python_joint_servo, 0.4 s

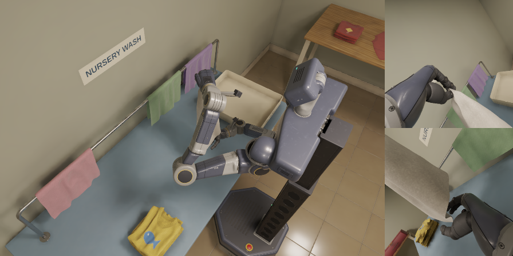R joints 42 -13 -48 90 84 -57 -11, 384 88 961, -18 98 -4, 98 18 0, 38, tips 15 20 124, 24 72 125, 6 72 125, -10 40 66, -21 39 59. L joints 42 90 -30 111 83 -80 22, 439 74 1383, 41 -41 -82, -58 58 -57, 0, tips 14 -37 125, 25 -47 125, 9 -50 127, -10 -43 56, -22 -42 51. Torso joints 649. Base. Camera -19 852 2218, 34 -51 -79, -81 -58 3
right.servo_j([0.738, -0.235, -0.832, 1.576, 1.460, -0.996, -0.189])
right.gripper.move(0.038)
right.move_thumb(0.015, 0.020, 0.124)
right.move_index(0.024, 0.072, 0.125)
right.move_middle(0.006, 0.072, 0.125)
right.move_ring(-0.010, 0.040, 0.066)
right.move_little(-0.021, 0.039, 0.059)
left.servo_j([0.730, 1.566, -0.528, 1.930, 1.442, -1.389, 0.388])
left.gripper.move(0.000)
left.move_thumb(0.014, -0.037, 0.125)
left.move_index(0.025, -0.047, 0.125)
left.move_middle(0.009, -0.050, 0.127)
left.move_ring(-0.010, -0.043, 0.056)
left.move_little(-0.022, -0.042, 0.051)
torso.move(0.649)
base.move(0.000, 0.000, 0.000)

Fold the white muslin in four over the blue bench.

right.gripper.move(0.024)
right.move_thumb(0.015, 0.026, 0.124)
right.move_index(0.024, 0.064, 0.125)
right.move_middle(0.006, 0.064, 0.125)
right.move_ring(-0.010, 0.040, 0.067)
right.move_little(-0.021, 0.039, 0.060)
left.move_thumb(0.017, -0.056, 0.118)
left.move_index(0.022, -0.041, 0.122)
left.move_middle(0.006, -0.041, 0.122)
